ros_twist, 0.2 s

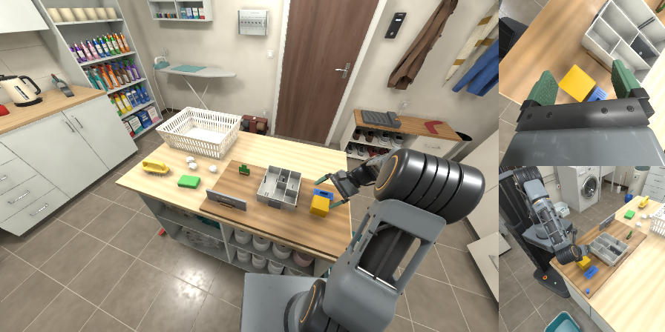R 439 -99 143, -9 70 -71, 84 44 33, 90. Base. Camera 22 171 675, 72 4 -69, 6 -100 0

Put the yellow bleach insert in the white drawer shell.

twist: {linear: {x: -0.012, y: -0.064, z: -0.029}, angular: {x: 0.51, y: 0.25, z: -0.44}}
gripper: {position: 0.090}
cmd_vel: {linear: {x: 0.000, y: 0.000}, angular: {z: 0.00}}
